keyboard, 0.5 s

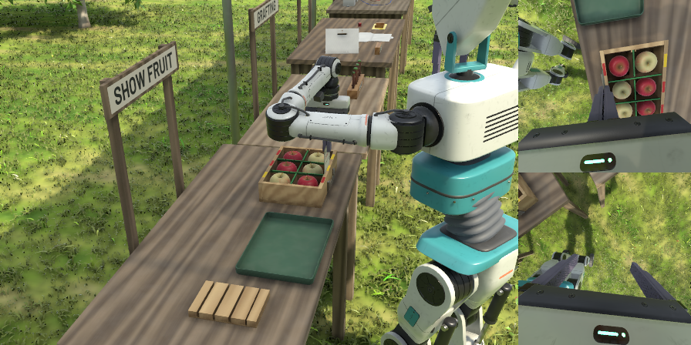R 624 600 1928, 0 100 0, 82 0 57, 128. L 180 758 1668, -1 100 -2, -96 0 28, 1. Base. Camera 926, -2 45 89, 100 4 0

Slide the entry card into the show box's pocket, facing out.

L> d17 w40 x1
